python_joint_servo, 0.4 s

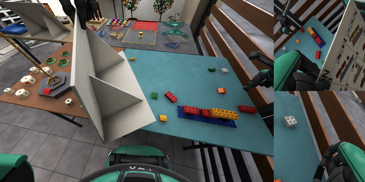R joints 81 93 -81 106 52 -67 76, 477 -540 847, 0 0 -100, 62 -78 0, 16, tips 17 25 108, 17 66 108, 6 45 63, -10 42 56, -22 42 51. L joints 112 46 -60 98 125 -105 -36, 406 143 1150, 4 17 -99, 24 96 17, 0, tips 25 -41 124, 23 -54 127, 5 -43 120, -10 -43 56, -22 -42 51. Torso joints 190. Base. Head 3 44. Camera 162 4 1225, 57 4 -82, 5 -100 -1
right.servo_j([1.419, 1.619, -1.410, 1.850, 0.901, -1.168, 1.327])
right.gripper.move(0.016)
right.move_thumb(0.017, 0.025, 0.108)
right.move_index(0.017, 0.066, 0.108)
right.move_middle(0.006, 0.045, 0.063)
right.move_ring(-0.010, 0.042, 0.056)
right.move_little(-0.022, 0.042, 0.051)
left.servo_j([1.960, 0.808, -1.045, 1.709, 2.185, -1.839, -0.637])
left.gripper.move(0.000)
left.move_thumb(0.025, -0.041, 0.124)
left.move_index(0.023, -0.054, 0.127)
left.move_middle(0.005, -0.043, 0.120)
left.move_ring(-0.010, -0.043, 0.056)
left.move_little(-0.022, -0.042, 0.051)
torso.move(0.190)
base.move(0.000, 0.000, 0.000)
head.move(0.052, 0.768)

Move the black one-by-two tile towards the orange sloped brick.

right.servo_j([1.311, 1.592, -1.486, 1.793, 0.795, -1.033, 1.458])
right.gripper.move(0.001)
right.move_thumb(0.017, 0.035, 0.103)
right.move_index(0.019, 0.055, 0.103)
right.move_little(-0.021, 0.042, 0.051)
left.servo_j([1.962, 0.808, -1.045, 1.709, 2.186, -1.841, -0.635])
left.move_thumb(0.008, -0.067, 0.111)
left.move_index(0.021, -0.040, 0.122)
left.move_middle(0.004, -0.034, 0.113)
left.move_little(-0.021, -0.041, 0.052)
